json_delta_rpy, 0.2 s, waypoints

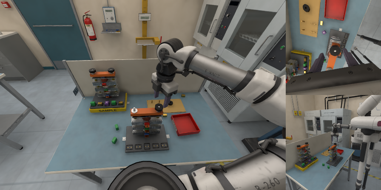R 593 -44 295, 0 1 -100, -82 -57 0, 60. Base. Camera 252 8 645, 72 7 -69, 9 -100 0

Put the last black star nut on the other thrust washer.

{"arm": {"position": {"x": 30.1, "y": -12.4, "z": 2.3}, "rotation": {"roll": 0.0, "pitch": -0.2, "yaw": 13.7}}, "base": {"forward": 0.0, "left": -0.1, "turn_left": 0.0}}
